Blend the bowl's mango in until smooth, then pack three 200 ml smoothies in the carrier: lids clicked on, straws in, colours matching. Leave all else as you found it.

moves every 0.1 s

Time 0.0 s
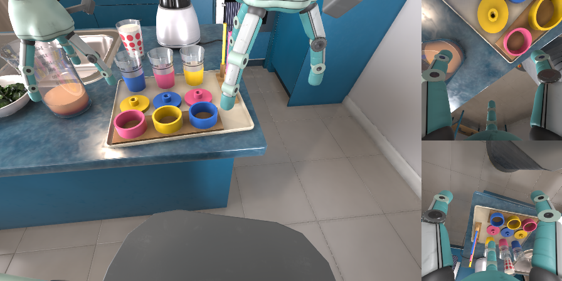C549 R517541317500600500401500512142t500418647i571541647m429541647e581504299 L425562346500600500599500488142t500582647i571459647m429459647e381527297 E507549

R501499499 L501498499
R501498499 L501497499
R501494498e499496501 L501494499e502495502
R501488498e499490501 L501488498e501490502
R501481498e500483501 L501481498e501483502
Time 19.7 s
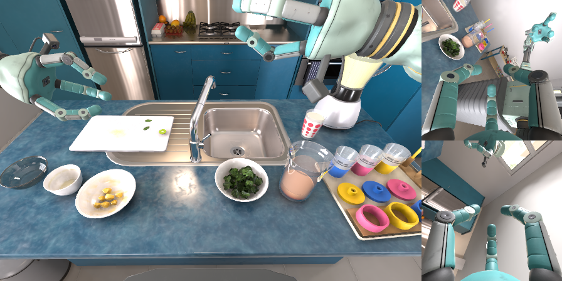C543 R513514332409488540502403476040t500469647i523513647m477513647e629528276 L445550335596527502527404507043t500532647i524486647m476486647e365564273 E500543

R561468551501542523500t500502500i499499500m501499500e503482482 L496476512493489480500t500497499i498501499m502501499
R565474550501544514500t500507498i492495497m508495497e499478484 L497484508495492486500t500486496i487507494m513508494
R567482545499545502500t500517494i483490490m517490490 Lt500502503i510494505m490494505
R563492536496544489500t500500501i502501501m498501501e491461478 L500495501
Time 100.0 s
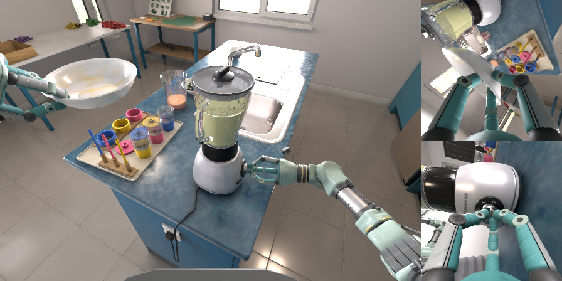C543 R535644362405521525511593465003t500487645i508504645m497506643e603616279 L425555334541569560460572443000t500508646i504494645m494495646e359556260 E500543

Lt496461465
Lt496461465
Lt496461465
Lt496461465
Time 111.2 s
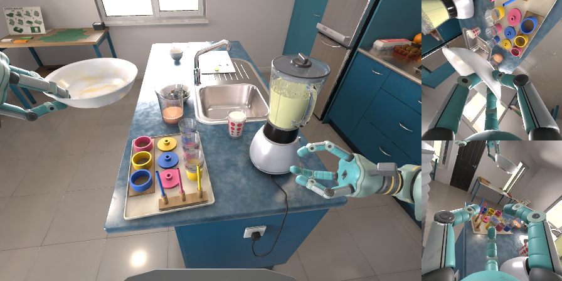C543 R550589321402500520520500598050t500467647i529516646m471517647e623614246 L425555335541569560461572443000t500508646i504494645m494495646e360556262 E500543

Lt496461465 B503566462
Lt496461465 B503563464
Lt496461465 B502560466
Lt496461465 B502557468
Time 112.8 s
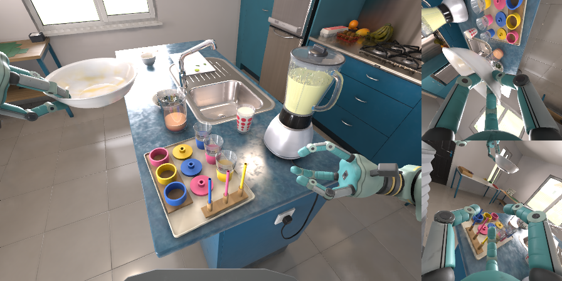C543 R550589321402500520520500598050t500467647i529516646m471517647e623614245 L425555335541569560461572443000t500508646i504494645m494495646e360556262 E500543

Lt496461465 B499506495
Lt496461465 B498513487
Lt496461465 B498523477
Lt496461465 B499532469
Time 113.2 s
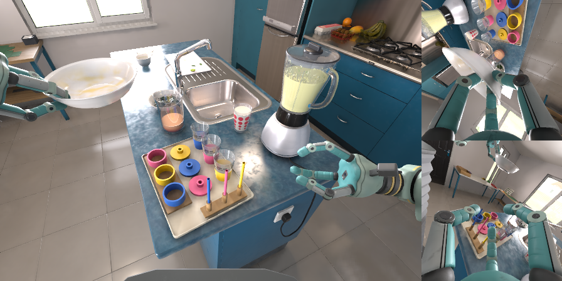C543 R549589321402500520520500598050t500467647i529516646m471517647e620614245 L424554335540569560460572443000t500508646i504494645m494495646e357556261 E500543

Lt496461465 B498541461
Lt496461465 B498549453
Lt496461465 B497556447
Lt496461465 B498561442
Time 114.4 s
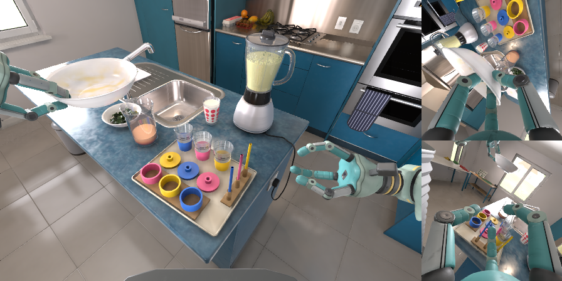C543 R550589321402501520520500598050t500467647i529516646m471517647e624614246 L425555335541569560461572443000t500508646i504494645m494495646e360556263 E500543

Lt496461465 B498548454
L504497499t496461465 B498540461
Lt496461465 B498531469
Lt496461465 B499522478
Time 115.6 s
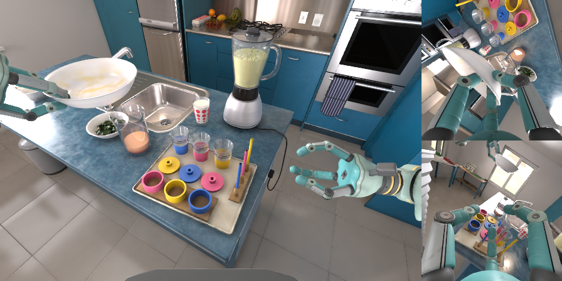C543 R549589321402500520520500598050t500467647i529516646m471517647e620614246 L424555335540569560460572443000t500508646i504494645m495495646e357556262 E500543

Lt496461465 B507531491
Lt496461465 B508535490
Lt496461465 B510540488
Lt496461465 B511543487
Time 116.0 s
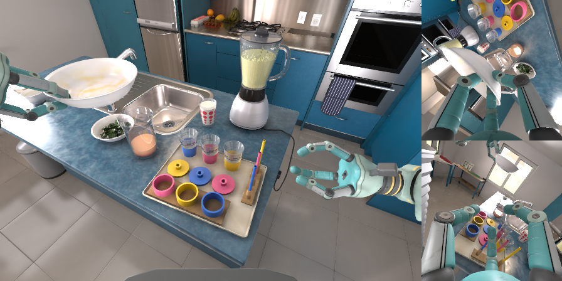C543 R549589321402500520520500598050t500467647i529516646m471517647e622614245 L425555335541569560460572443000t500508646i504494645m494495646e359556262 E500543

Lt496461465 B512547486
Lt496461465 B512551486
Lt496461465 B513555485
Lt496461465 B514557484
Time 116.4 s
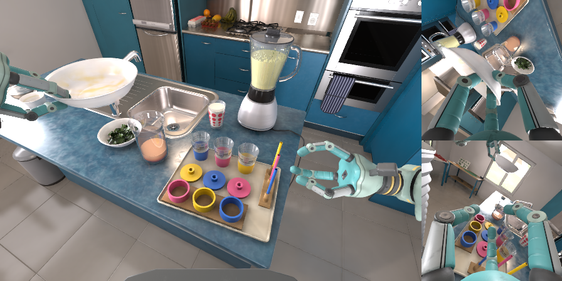C543 R549589321402500520520500598050t500467647i529516646m471517647e622614245 L425555335541569560460572443000t500508646i504494645m494495646e359556262 E500543

Lt496461465 B515560483
Lt496461465 B516563482
Lt496461465 B516565481
Lt496461465 B517567480
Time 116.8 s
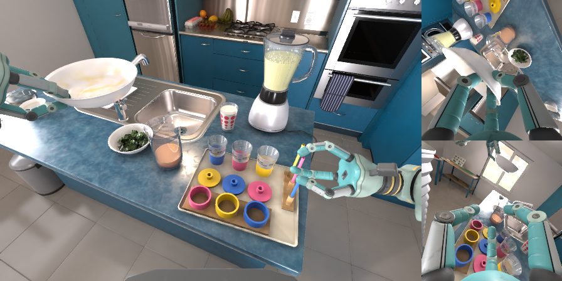C543 R549589321402500520520500598050t500467647i529516646m471517647e622614246 L425555335541569560460572443000t500508646i504494645m495495646e359556262 E500543

Lt496461465 B517569480
Lt496461465 B518571480
Lt496461465 B518572480
Lt496461465 B518573479
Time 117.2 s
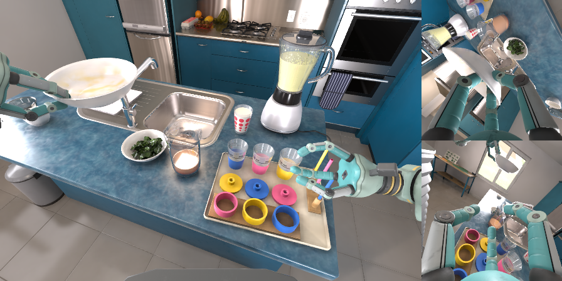C543 R549589321402500520520500598050t500467647i529516646m471517647e623614245 L425555335541569560460572443000t500508646i504494645m494495646e359556262 E500543

Lt496461465 B518574479
Lt496461465 B519575479
Lt496461465 B519575479
Lt496461465 B519574478
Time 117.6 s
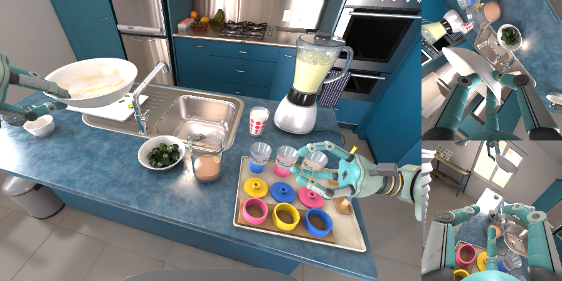C543 R549589321402500520520500598050t500467647i529516646m471517647e623614246 L425555335541569560460572443000t500508646i504494645m494495646e359556262 E500543

Lt496461465 B518573478
Lt496461465 B518573479
Lt496461465 B518572480
Lt496461465 B518570480
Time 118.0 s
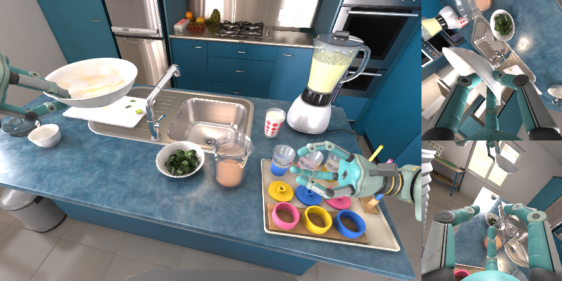C543 R549589321402500520520500598050t500467647i529516646m471517647e623614245 L425555335541569560461572443000t500508646i504494645m494495646e359556262 E500543

Lt496461465 B517568480
Lt496461465 B517567481
Lt496461465 B516565482
Lt496461465 B516562482
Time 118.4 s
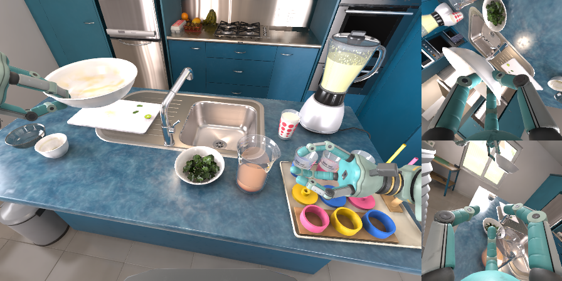C543 R550589321402500520520500598050t500467647i529516646m471517647e623614245 L425555335541569560461572443000t500508646i504494645m494495646e360556262 E500543

Lt496461465 B514559483
Lt496461465 B514556484
Lt496461465 B513553485
Lt496461465 B512550486
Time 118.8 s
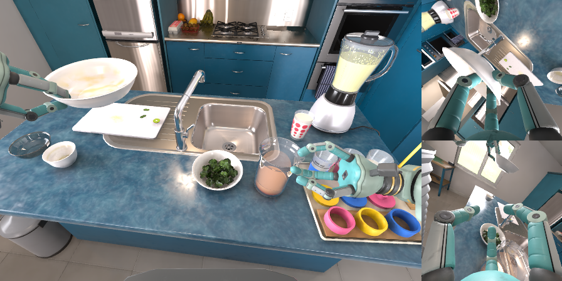C543 R550589321402500520520500598050t500467647i529516646m471517647e623614245 L425555335541569560461572443000t500508646i504494645m494495646e360556262 E500543

Lt496461465 B511546487
Lt496461465 B510542488
Lt496461465 B509538489
Lt496461465 B508534490
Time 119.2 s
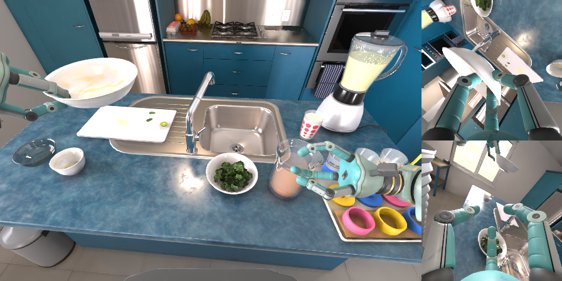C543 R550589321402500520520500598050t500467647i529516646m471517647e624614245 L425555335541569560461572443000t500508646i504494645m494495646e360556262 E500543

Lt496461465 B507530491
Lt496461465 B506525492
Lt496461466 B505521494
Lt496461466 B504516496
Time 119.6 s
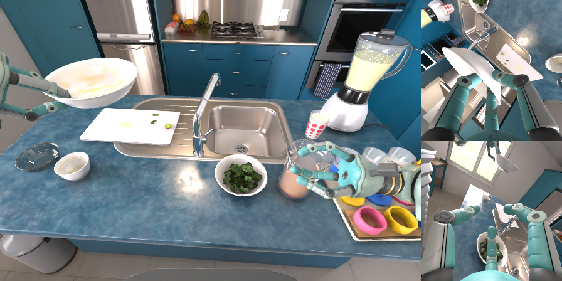C543 R550589321402500520520500598050t500467647i529516646m471517647e623614245 L425555335541569560461572443000t500508646i504494645m494495646e359556262 E500543

Lt496461465 B503511497
Lt496461465 B502506498
Lt496461466
Lt496461466
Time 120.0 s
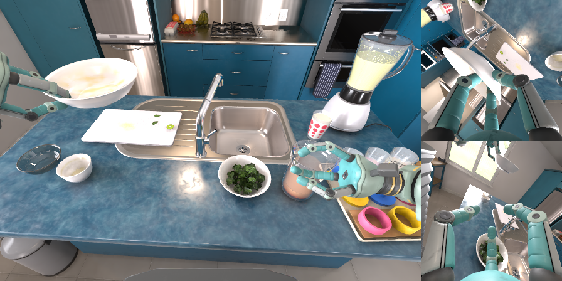C543 R550589321402500520520500598050t500467647i529516646m471517647e624614245 L425555335541569560461572443000t500508646i504494645m494495646e360556262 E500543

Lt496461466
Lt496461466
Lt496461466
Lt496461466
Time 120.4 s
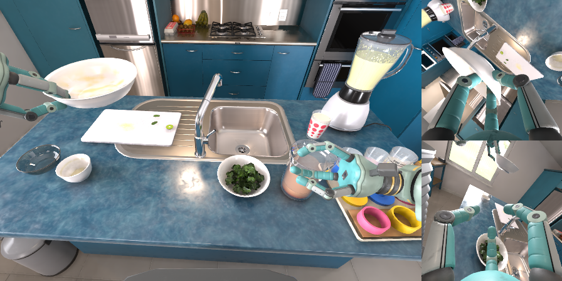C543 R549589321402500520520500598050t500467647i529516646m471517647e622614245 L425555335541569560460572443000t500508646i504494645m495495646e359556262 E500543

Lt496461466
Lt496461466
Lt496461466
Lt496461466
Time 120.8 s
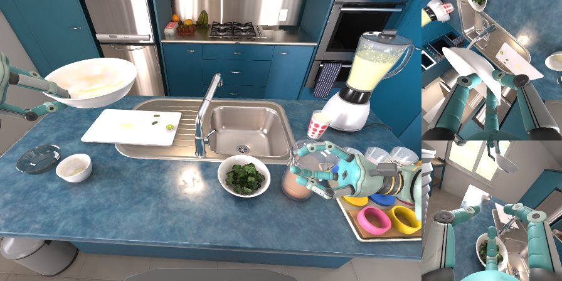C543 R549589321402500520520500598050t500467647i529516646m471517647e623614245 L425555335541569560461572443000t500508646i504494645m495495646e360556262 E500543

Lt496461466
Lt496461466
Lt496461466
Lt496461466
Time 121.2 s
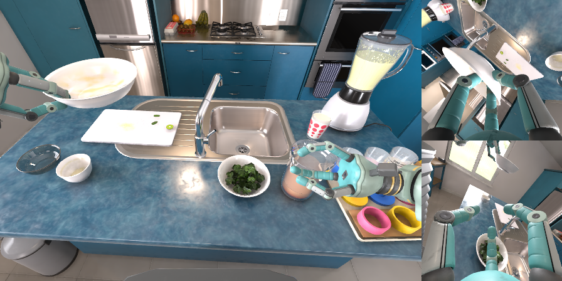C543 R549589321402500520520500598050t500467647i529516646m471517647e623614245 L425555335541569560460572443000t500508646i504494645m495495646e359556262 E500543

L499501499t496461466
L496507500501502500500t496461466
L490519501501505500500t496461466
L481537504501510499500t496461466
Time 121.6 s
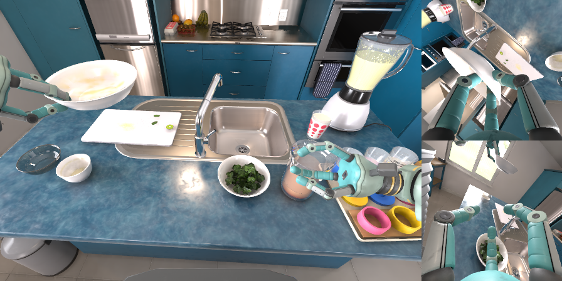C543 R549589321402500520520500598050t500467647i529516646m471517647e623614245 L424557335542569559459572444000t500508646i504494645m495495646e359557260 E500543

L472553507501513499500t496461466
L465565509500516499500t496461466
L462571510501517500500t496461466
L461574511501518500500t496461466
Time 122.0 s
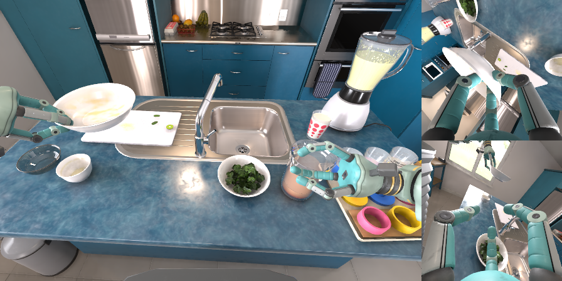C543 R550589321402500520520500598050t500467647i529516646m471517647e623614245 L415575338551569551452572450000t500508646i504494645m495495646e356560249 E500543

L462576511501518500500t496461466
L462577511501518500500t496461466
L465577510501517500500t496461466
L469578508501515500500t496461466
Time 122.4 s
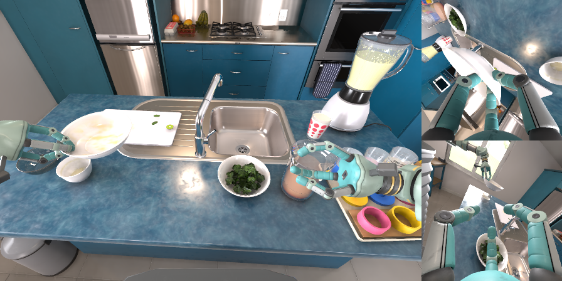C543 R550589321402500520520500598050t500467647i529516646m471517647e623614245 L405596341558569542445572458000t500508646i504494645m495495646e357566248 E500543

L476580506501513500500t496461466
L483582503501509500500t496461466
L490583501501506500500t496461466
L495584500t496461466
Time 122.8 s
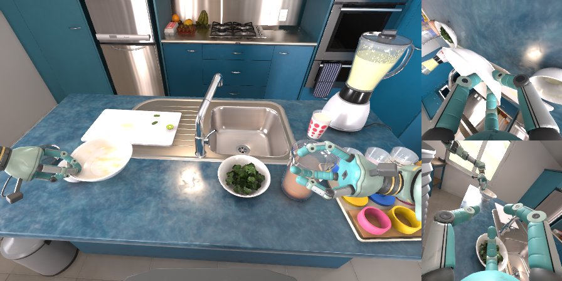C543 R550589321402500520520500598050t500467647i529516646m471517647e623614245 L397624343564569534439572467000t500508646i504494645m495495646e360578252 E500543

L498579499t496461466
L500567498t496461466
L501551498t496461466i473528468
L501535498t496461466
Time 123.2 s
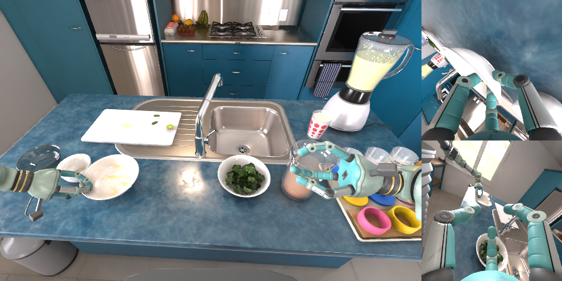C543 R550589321402500520520500598050t500467647i529516646m471517647e623614245 L396645343564569533439572467000t500508646i504494645m495495646e365590255 E500543

L501522499t496461466
L501513499t496461466
L501506499t496461466
Lt496461466
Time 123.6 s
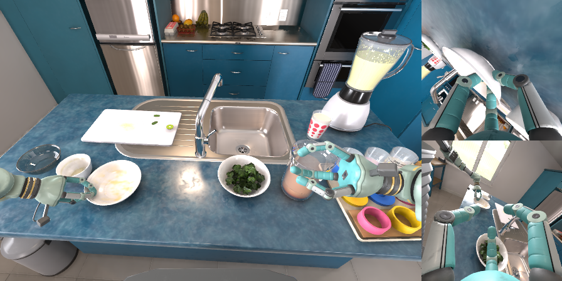C543 R550589321402500520520500598050t500467647i529516646m471517647e623614245 L397653343564569533439572467000t500508646i504494645m495495646e367594256 E500543

Lt496461466
Lt496461466
Lt496461466
Lt496461466
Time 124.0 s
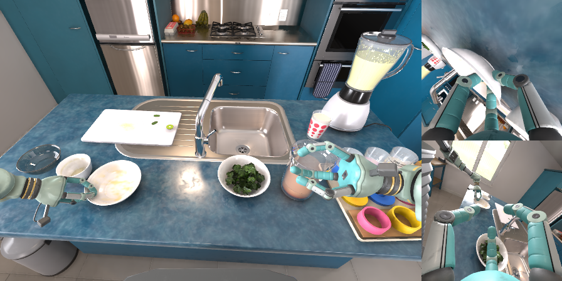C543 R549589321402500520520500598050t500467647i529516646m471517647e623614245 L397654343564569533439572467000t500508646i504494645m495495646e367594256 E500543

Lt496461466m535530455
Lt496461466
L500498498t496461466
L499499498t496461466
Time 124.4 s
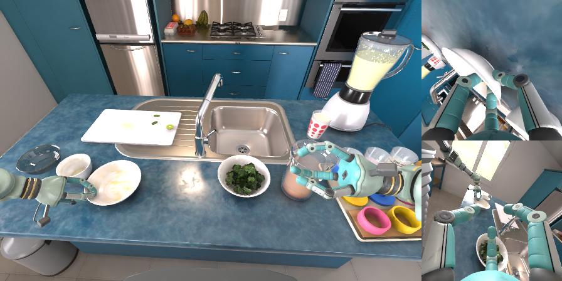C543 R549589321402500520520500598050t500467647i529516646m471517647e623614245 L397654343564569533439572467000t500508646i504494645m495495646e367594256 E500543

Lt496461466
Lt496461466
Lt496461466
Lt496461466
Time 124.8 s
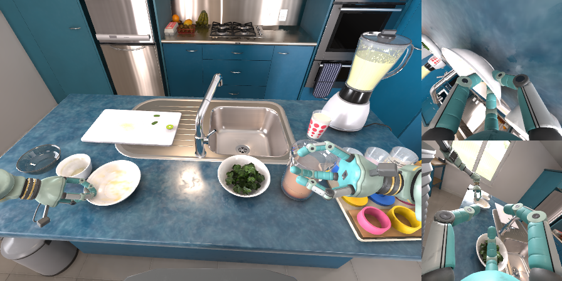C543 R549589321402500520520500598050t500467647i529516646m471517647e623614245 L396654343564569533439572467000t500508646i504494645m495495646e367594256 E500543

L500498499t496461466
Lt496461466
L500499499499500500500t497465472i476525473m532527462
Lt499484491i488511491m516513488
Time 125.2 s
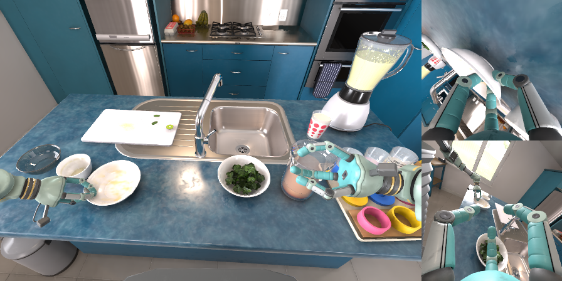C543 R549589321402500520520500598050t500467647i529516646m471517647e623614245 L396654343564569533439572467000t500508646i504494645m495495646e367594256 E500543

Lt500501500i500500501m499500500
Lt500502500i501500500m498500500
Lt500503499i502500499m498500499
Lt500504500i503500499m498500499
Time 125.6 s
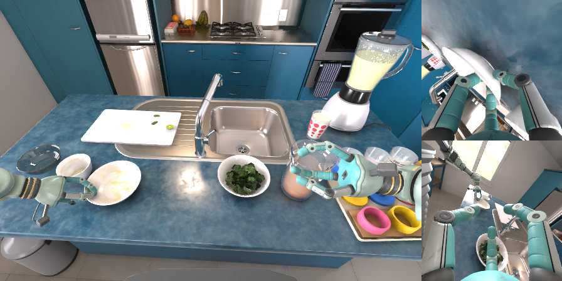C543 R549589321402500520520500598050t500467647i529516646m471517647e623614245 L396654344564570533439572467005t500510646i505492646m492493647e367594256 E500543

Lt500511500i512497500m490496499
Lt500517501i520493500m482492499
Lt500513500i522493500m482493499
Li519494500m491496501
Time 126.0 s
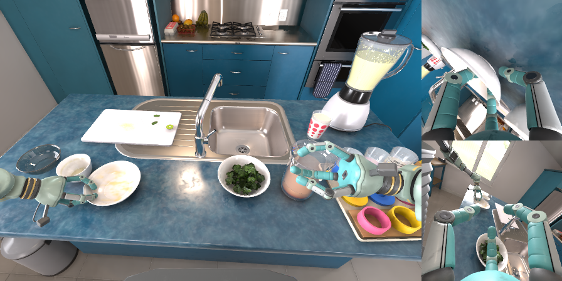C543 R549589321402500520520500598050t500467647i529516646m471517647e623614245 L396654343564570533439572467034t500525646i521486645m478487646e367594256 E500543

Lt500502500i513497500m498499501
L499494498
L496489496i503501500
L490477492i499502501
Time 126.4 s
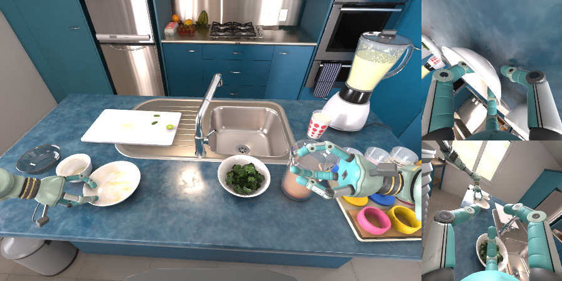C543 R549589321402500520520500598050t500467647i529516646m471517647e623614245 L396653343564570533439572467045t500527646i533483646m476486647e366594256 E500543

L485466488i493502501
L482454486501501500500i491502501
L482446486501503501500
L489438491502506502500
